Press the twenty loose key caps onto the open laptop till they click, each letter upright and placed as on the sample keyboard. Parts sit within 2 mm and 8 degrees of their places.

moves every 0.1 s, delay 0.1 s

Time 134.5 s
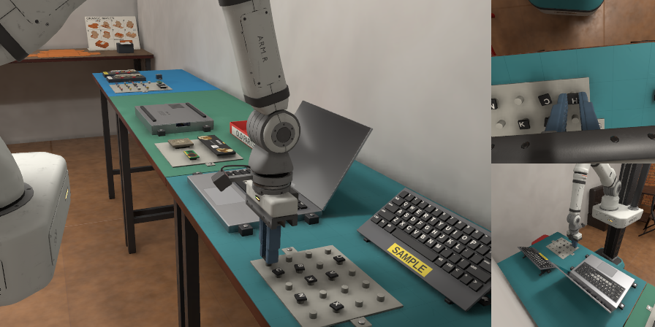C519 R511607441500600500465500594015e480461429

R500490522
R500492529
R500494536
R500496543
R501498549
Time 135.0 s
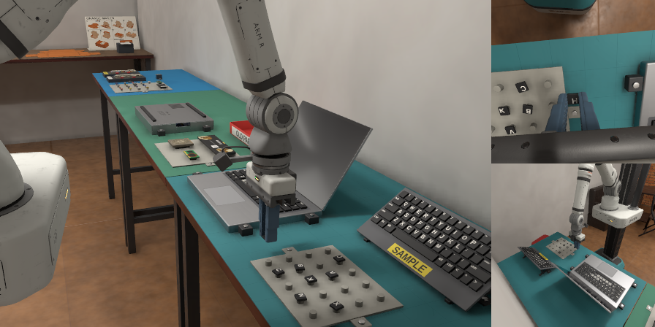C519 R511602453500600500465500594015e476459436

R501500553
R500501554
R500500554
R500500554
R500500555
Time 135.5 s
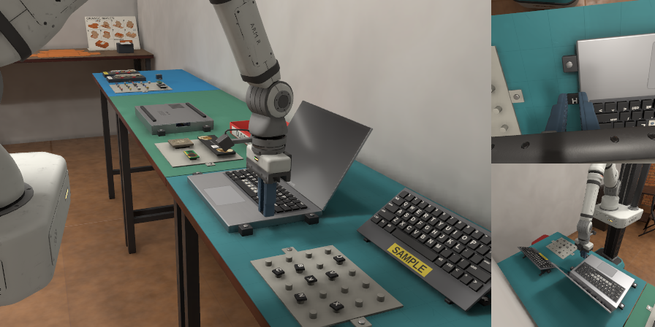C519 R512602480500600500465500594015e472465450

R500500554
R500500551
R500500547
R500500541
R500501535
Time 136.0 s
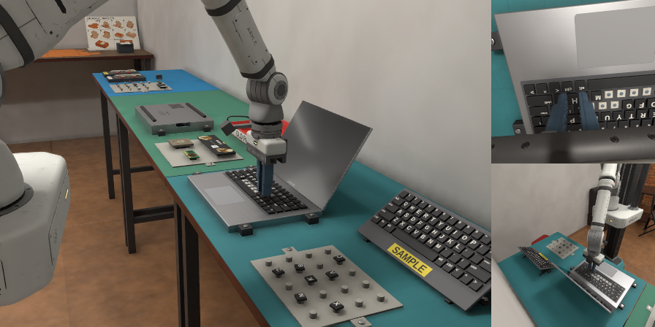C519 R512602505500600500465500594015e469474463

R500502527
R500503521
R500504515
R500505509
R500506504
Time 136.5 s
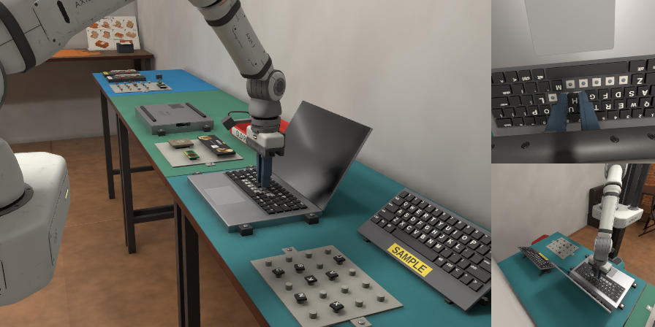C519 R512603520500600500465500594015e468481469

R500505501
R500503500
R500501500
hold
hold
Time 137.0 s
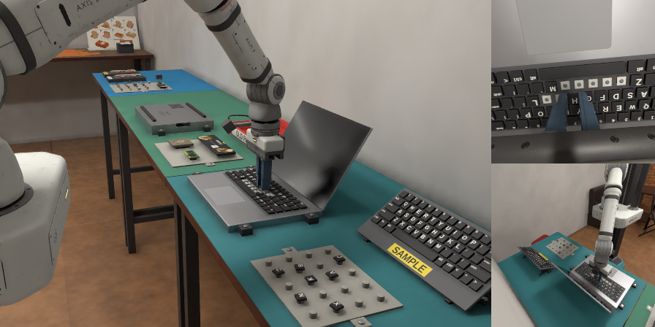C519 R512605522500600500465500594015e468483470

R500500500500500499510
R500500500500500499506
hold
hold
R500499500
R500497500
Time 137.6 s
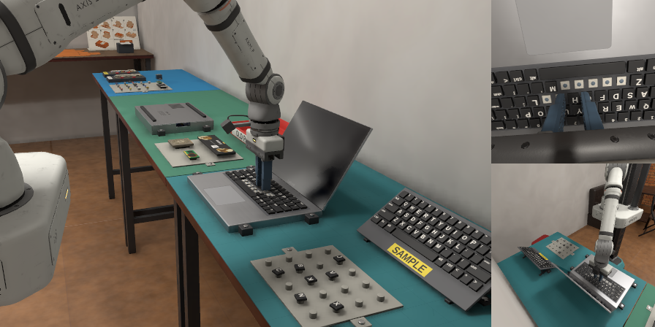C519 R512605522500600500465500594021e468483470

R500496500
hold
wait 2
R500500500500500500495
hold
hold
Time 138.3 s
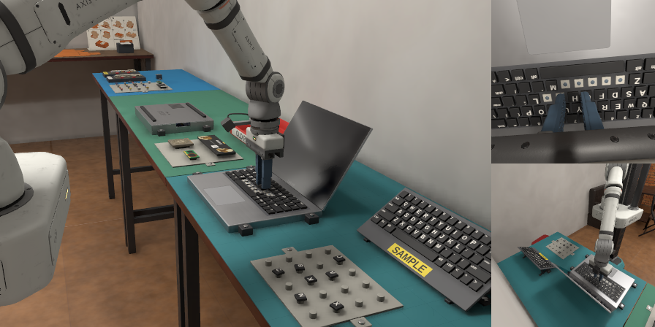C519 R512604522500600500465500594021e467482470

R500500500500500500495
hold
R500500500500500500497
hold
R500499499500500500497
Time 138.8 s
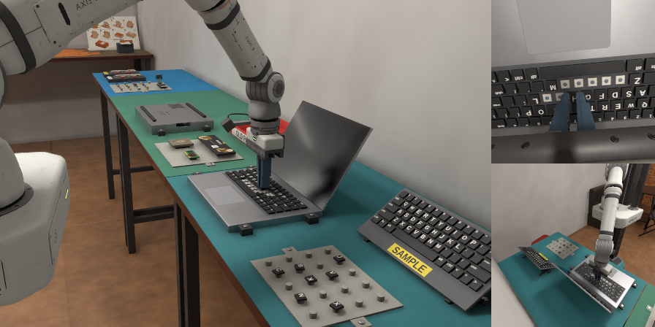C519 R512604522500600500465500594008e467483470

hold
R500500500
R499502500
R499505500
R500507500
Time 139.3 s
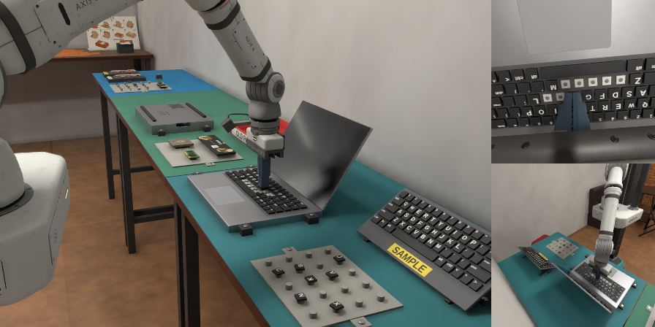C519 R512605522500600500465500594000e468483470

R500509500
R500510500
hold
hold
R501500497499500501526
R503491492
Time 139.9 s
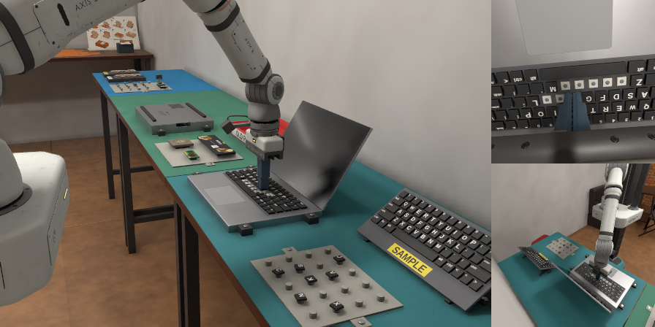C519 R512605522501600500465500594000e468483470

R508485481500499500500
R512483469
R516489458
R519495453500499500500
R520498450
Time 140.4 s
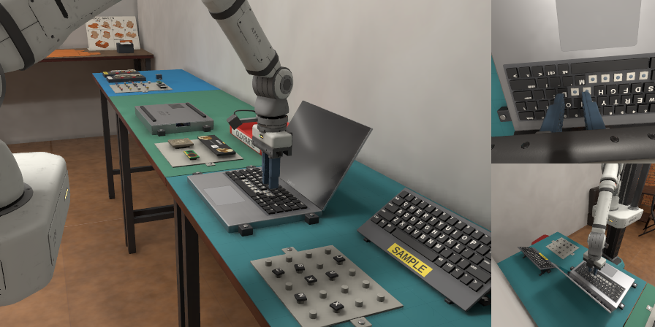C519 R517600510500600500464500593026e470476463

R520499449500499500500
R520500449
R520500449499499500500
R520500449499498500500
R520500449
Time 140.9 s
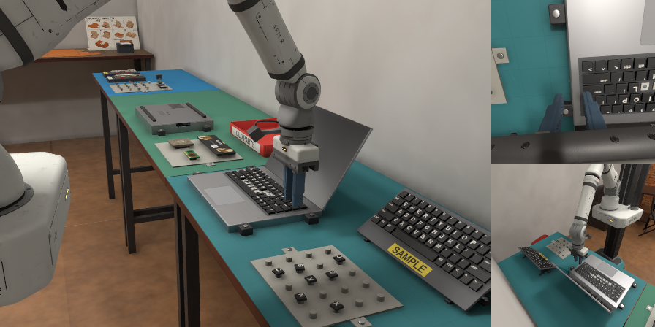C519 R527600484500600500463500593026e477470449

R520499449500499500500
R520500449
R519501449500499500500
R519504451
R517510458
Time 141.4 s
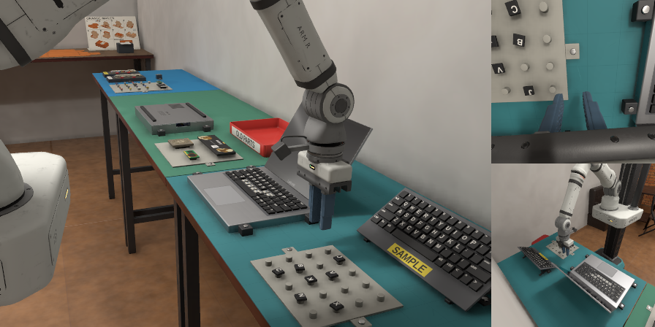C519 R536600460500600500461500592026e484468434

R513515467499499500500
R507517480
R503515491
R501511498
R500506500
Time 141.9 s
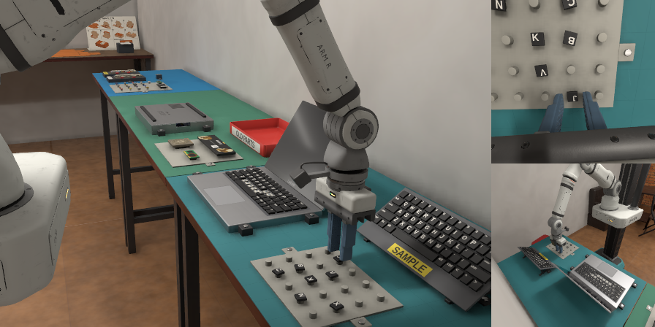C519 R542607442500600500460500591026e490473426

hold
hold
hold
R500500500500500500495
hold
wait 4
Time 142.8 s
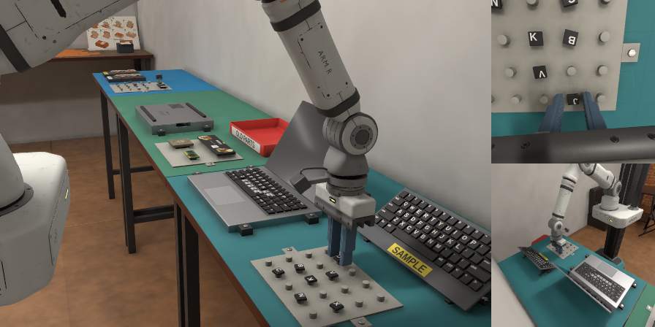C519 R542608442500600500460500591026e490474426

hold
R500499500500500500495
hold
R500500500500500500495
hold
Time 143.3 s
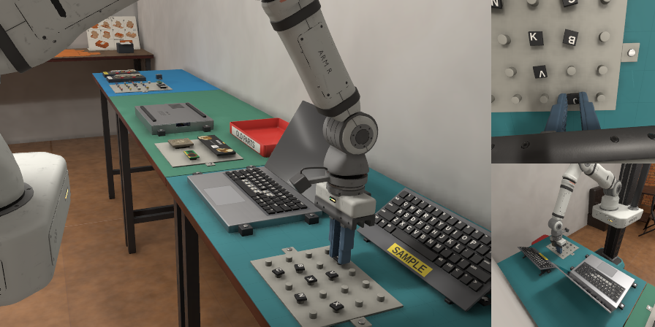C519 R542608442500600500460500591015e490474426

hold
R500498500
R500495500
R499492502
R497490507
R494490513500501500500
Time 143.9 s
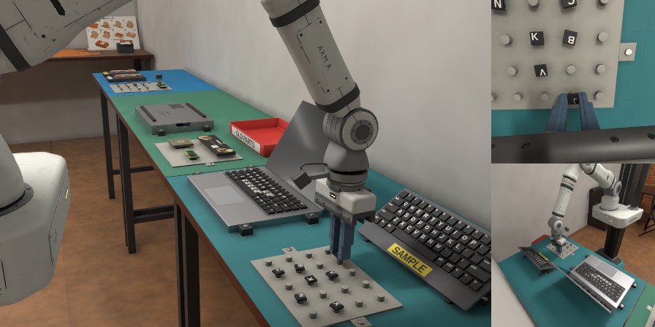C519 R542606443500600500460500592015e490473426

R492490520
R489492527
R487494533500501500500
R484497540
R482498546
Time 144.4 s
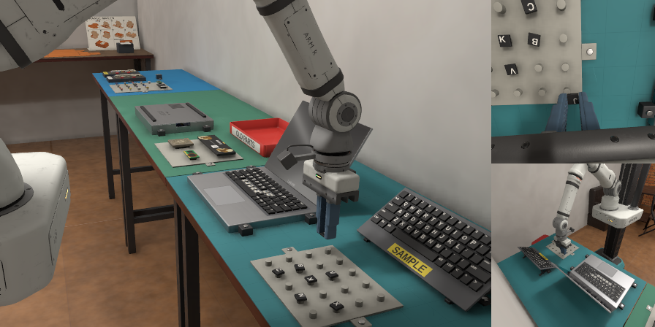C519 R537602456500600499461501592015e486470433

R480500549501501500500
R480500550
R480500550
R481500550500501500500
R480500550
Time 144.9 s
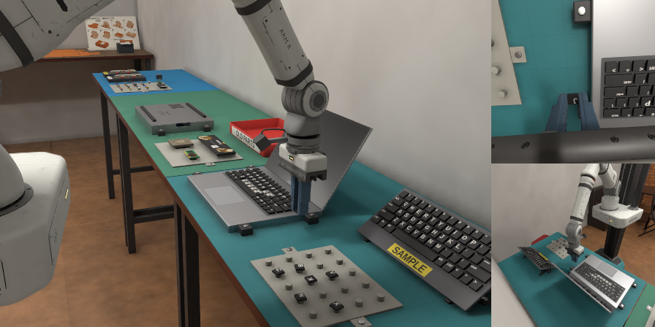C519 R527602482500600500462500593015e479471447

R480499550
R481499547501501500500
R483500543
R486501538500501500500
R487501532500501500500
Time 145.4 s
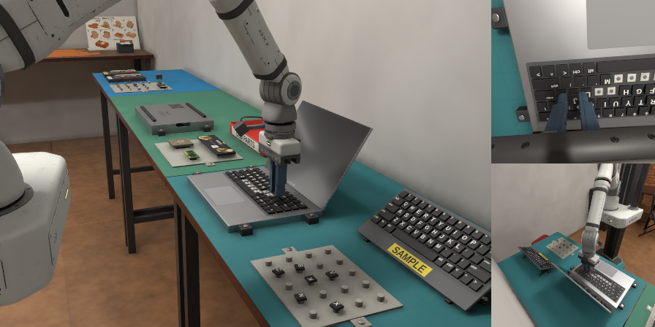C519 R518602506500600500464500593015e472475461

R489502525
R492503519
R495504513
R497506508
R499505504500501500500
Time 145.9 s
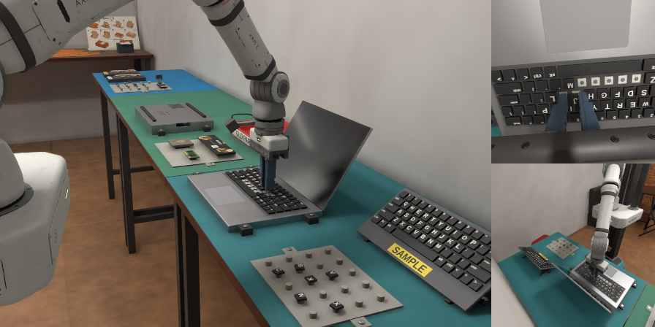C519 R514603516500600500465500594015e469480467

R500505502
hold
hold
R500500499
hold
hold
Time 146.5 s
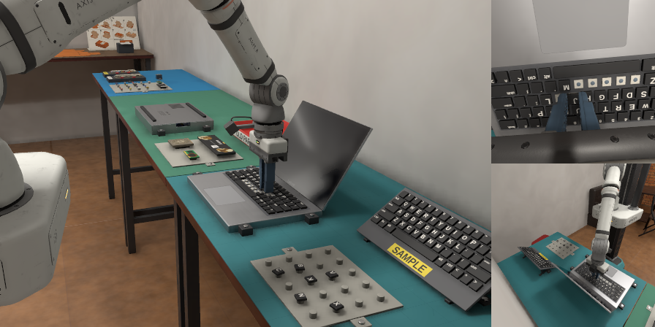C519 R514605518500600500465500594015e469482468

R500500500500500500510
R500500500500500500506
hold
hold
hold
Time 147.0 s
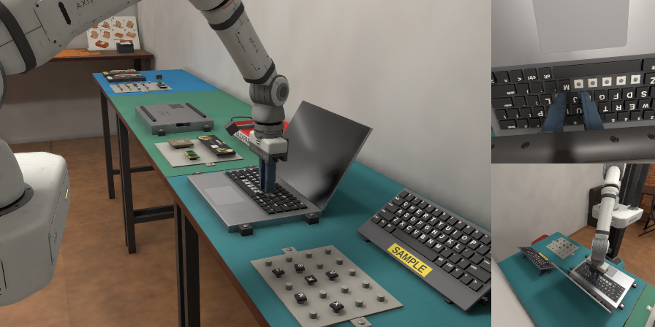C519 R514605518500600500465500594021e469482468

hold
R499499500
R499497500
R500496500
hold
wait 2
